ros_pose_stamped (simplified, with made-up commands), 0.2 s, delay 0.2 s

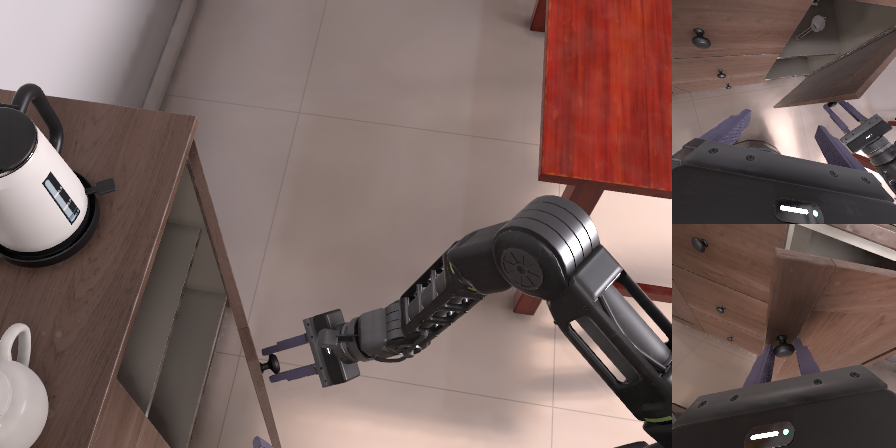R 570 90 660, 46 65 -61, 89 -27 38, 34. L 415 244 785, 41 -13 -90, 31 -91 27, 110. Camera 158 254 1883, 41 -29 -87, -58 -82 0
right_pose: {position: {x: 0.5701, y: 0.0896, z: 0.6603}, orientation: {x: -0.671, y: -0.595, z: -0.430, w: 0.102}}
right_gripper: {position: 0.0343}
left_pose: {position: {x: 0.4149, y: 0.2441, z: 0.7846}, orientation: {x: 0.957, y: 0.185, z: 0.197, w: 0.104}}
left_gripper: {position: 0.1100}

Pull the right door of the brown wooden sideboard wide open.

right_pose: {position: {x: 0.5573, y: -0.0044, z: 0.6597}, orientation: {x: -0.581, y: -0.685, z: -0.439, w: 0.019}}
right_gripper: {position: 0.0000}
left_pose: {position: {x: 0.4147, y: 0.2442, z: 0.7847}, orientation: {x: 0.957, y: 0.185, z: 0.197, w: 0.104}}
